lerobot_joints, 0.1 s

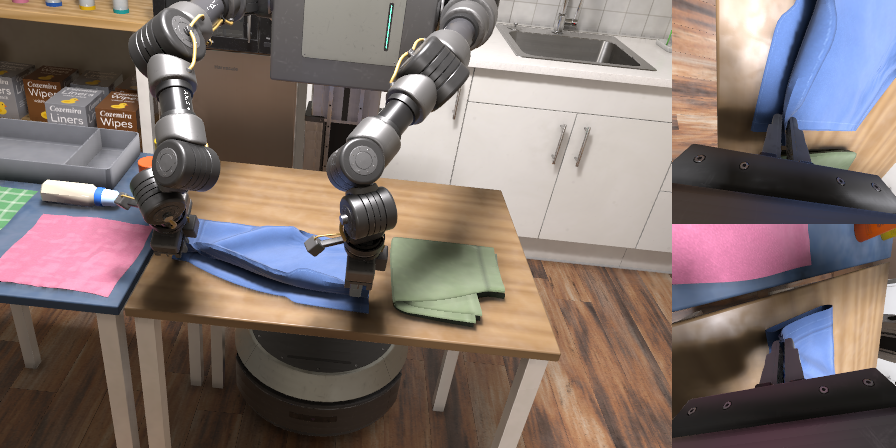R joints 89 11 -140 53 -76 51 34, 506 -285 42, -56 0 -83, -83 0 56, 5. L joints 88 -15 -145 39 -57 54 -118, 578 58 38, -31 0 -95, -95 0 31, 8. Torso joints 755. Base. Camera 1474 13 723, -85 0 -53, -6 99 9
{"right_j1.pos": 88.6, "right_j2.pos": 10.6, "right_j3.pos": -140.2, "right_j4.pos": 53.2, "right_j5.pos": -76.4, "right_j6.pos": 50.7, "right_j7.pos": 34.1, "right_grip.pos": 4, "left_j1.pos": 88.0, "left_j2.pos": -14.5, "left_j3.pos": -144.9, "left_j4.pos": 39.0, "left_j5.pos": -57.4, "left_j6.pos": 54.1, "left_j7.pos": -117.7, "left_grip.pos": 8, "t1.pos": 755.0, "forward.pos": 0.0, "left.pos": 0.0, "turn_left.pos": 0.0}

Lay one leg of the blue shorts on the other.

{"right_j1.pos": 88.7, "right_j2.pos": 11.3, "right_j3.pos": -139.2, "right_j4.pos": 54.4, "right_j5.pos": -76.4, "right_j6.pos": 49.5, "right_j7.pos": 34.8, "right_grip.pos": 4, "left_j1.pos": 87.7, "left_j2.pos": -14.8, "left_j3.pos": -145.5, "left_j4.pos": 38.5, "left_j5.pos": -57.3, "left_j6.pos": 55.0, "left_j7.pos": -117.7, "left_grip.pos": 8, "t1.pos": 755.0, "forward.pos": 0.0, "left.pos": 0.0, "turn_left.pos": 0.0}
